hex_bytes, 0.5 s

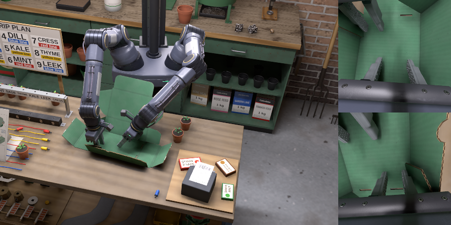R -278 1320 1298, 12 99 3, -31 7 -95, 30. L -175 1318 1326, -55 84 6, 32 15 94, 52. Base. Camera 2160, 2 65 76, 100 -4 0

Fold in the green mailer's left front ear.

7F1811805800800800B9A80080080080080080086C800800800
